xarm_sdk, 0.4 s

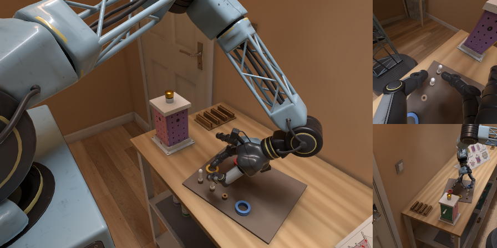R 533 92 921, -46 62 -64, 78 62 5, 30, tips 0 -28 176, 30 125 157, 0 25 178, -30 124 157. Base. Camera 158 -308 1474, 46 68 -57, 81 -58 -3
arm.set_servo_cartesian([532.8, 92.3, 921.5, 175.6, -50.2, 132.1])
arm.set_gripper_position(169)
arm.move_thumb(0.0, -28.2, 176.1)
arm.move_index(30.3, 124.6, 157.0)
arm.move_middle(0.0, 25.4, 177.9)
arm.move_ring(-30.3, 124.2, 156.9)
base.move(0.0, 0.0, 0.0)

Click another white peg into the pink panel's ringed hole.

arm.set_servo_cartesian([532.9, 91.4, 916.5, 175.5, -50.2, 132.1])
arm.set_gripper_position(166)
arm.move_thumb(0.0, -26.6, 176.1)
arm.move_index(30.3, 125.1, 156.7)
arm.move_middle(0.0, 25.0, 177.8)
arm.move_ring(-30.3, 124.3, 156.8)
base.move(0.0, 0.1, 0.0)
